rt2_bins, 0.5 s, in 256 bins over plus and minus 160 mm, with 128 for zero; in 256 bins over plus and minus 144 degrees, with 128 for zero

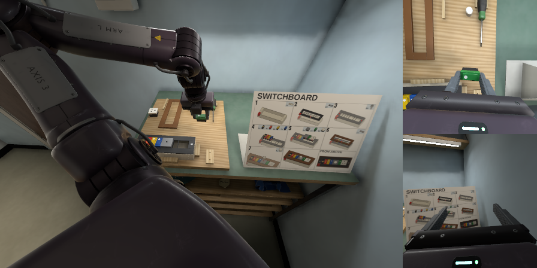R 496 -158 1146, 87 49 -7, 50 -86 11, 110. L 378 398 1009, 28 16 -95, 67 -74 7, 43. Base. Head 50 47. Camera 104 62 1366, 43 53 -73, 77 -64 0

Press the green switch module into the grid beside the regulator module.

0 128 128 128 128 128 128 0 63 130 124 125 142 83 178 128 128 128 128 128
